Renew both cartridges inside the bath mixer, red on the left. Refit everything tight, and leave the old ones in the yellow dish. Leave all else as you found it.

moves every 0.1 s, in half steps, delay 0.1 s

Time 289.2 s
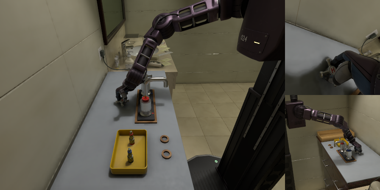C533 R469617418500600500427500569018t513522604i520553606m505553605r492534555l482533549e523529437

R504480495r500500498l501500498
R518462487r500500498l500500498
R532442476r500500498l500500498
R546424464500502500500
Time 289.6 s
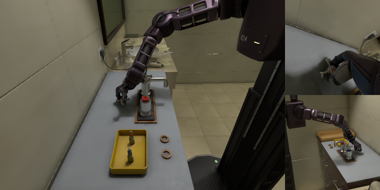C533 R470614417500600500427500569017t512523604i521552605m506553605r492534552l483533546e523526439

R555412456t502515496r500500498l500500498
R559406451e489420497
R563406449499502498500t503516496r500500498l500501498e485402479
R568414443499504498500
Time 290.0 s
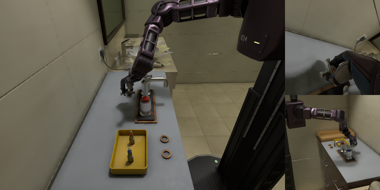C533 R480598409499600500428499569017t512523604i521552605m506553605r492534549l482533544e522514442

R573430443e490404438
R573456443502504499500r499501499l500501499e491414416
R567478449e494438414
R551502461e496480437
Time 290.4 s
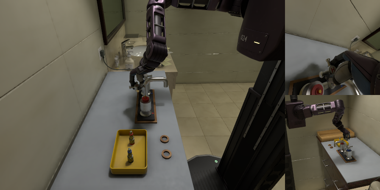C533 R493585399499600499429500571017t513523604i521552605m506553605r492534548l482534543e519496431

R532514476501502497500e496504460
R516514488r500501499e497512480
Re499508494
hold
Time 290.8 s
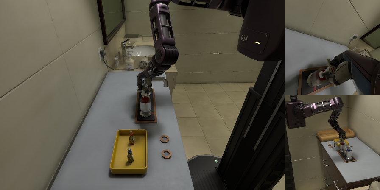C533 R500586393500600500430500572017t513523604i521552605m506553605r491535547l482535543e519494422

hold
hold
R503504501495512503500
R504510502492520505500
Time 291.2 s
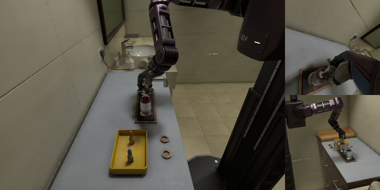C533 R500586393500600500430500572017t513523604i521552605m506553605r491535547l482535542e519495422

R504512502493518504500
R502510499
R503508498
R502510496
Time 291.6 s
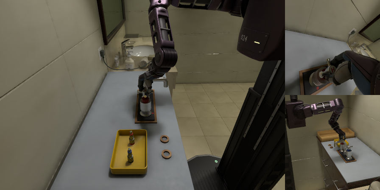C533 R500589394498600496438502578017t513523604i521552605m506553605r491535547l482535542e518497423

R502510499
R502510499
R502506499
hold
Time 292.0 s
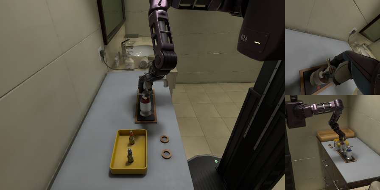C533 R500591394498600496438502578017t513523604i521552605m506553605r491535547l482535542e518499423

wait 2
Rt501509498i499495499m499497499
Rt500501500i500499500m500499500
Rt500498500i500502500m500502500
Rt500496500i500504500m500504500
Rt500492500i500511500m500510500r500500501l500500501
Rt500489500i499514500m500513500r500499503l500499503
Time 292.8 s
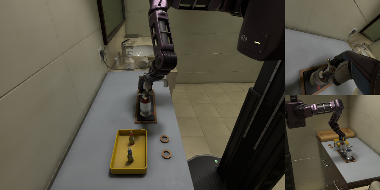C533 R500591394498600496438502578022t513520605i521554606m506555605r491535547l482535542e518499423

Rt500493500i499510500m500509500r500499506l500498505
Rl500499503
hold
Rr500500502l500500501
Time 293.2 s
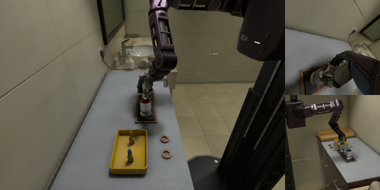C533 R500591394498600496438502578042t513512605i520567606m506567605r492534552l482533547e518499423

R503492498502500499500r500500502
R503474498505500497500
R502460496508500497500i500499500r500500502l501500501
R501460497506500499500l501500501
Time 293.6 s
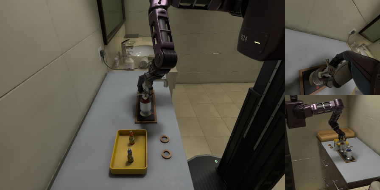C533 R501588394499600498438501578043t513511605i520567606m506567605r492534554l481533548e518498423

R502472499l500500501
R502484499l500500501
Rl500500501
hold
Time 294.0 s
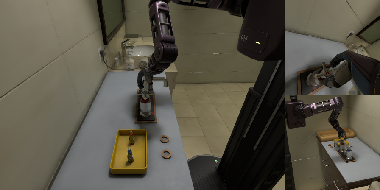C533 R501584394500600500438500578042t513511605i520566606m506567605r492534556l482533549e519494423

hold
Rt502502500i500503500
Rt522513499i501515499m500508501r500500502l500500501
Rt541532489i502535491m499528501r499505526l500498510
Rt542549475i502543482m499546492r495538545l495514533
Rt520557463i501534481m498546485r494576531l486550534
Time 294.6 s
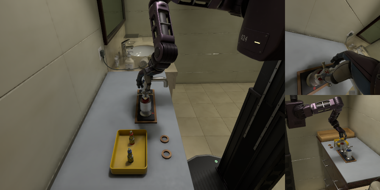C533 R501584394500600500438500578044t535523604i521582604m506577607r492533562l482532552e519493423

Rt496548466i500518488m498530485r495579503l482569511
Rt487529479i500508493m499514490l487555491
Rt495509493m500507493r500517488l495523488
Rt498496503i495486511m499489507r500502498l500504497
